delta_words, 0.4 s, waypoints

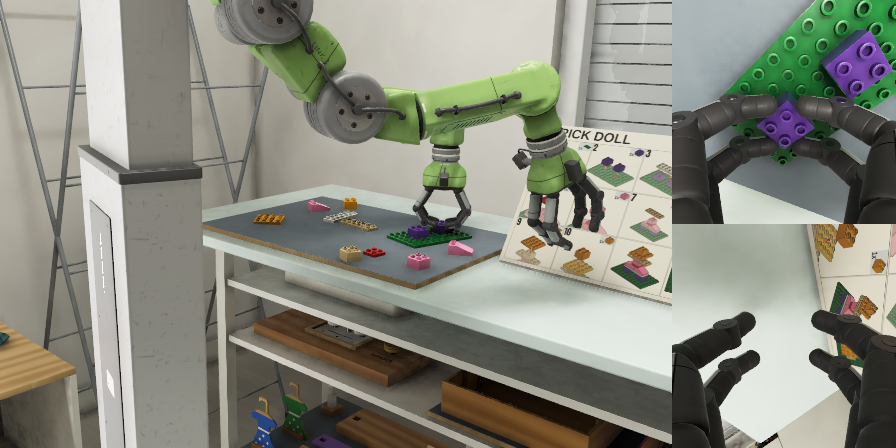R 396 293 1116, 38 92 14, 81 -40 43, 44, tips 18 -30 147, 18 30 146, -18 30 146, -18 -30 146. L 238 386 1476, 0 100 -1, -98 0 19, 12, tips 18 16 130, 18 -13 130, -18 -12 131, -18 14 131. Base. Camera 416, 0 25 97, 100 -2 0

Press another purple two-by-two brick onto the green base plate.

R right 0 tipaway 0 open 1t500500500i500500500m500500500r500500500 L down 12 close 12t500492495i500514492m500514492r500486492 B500500500
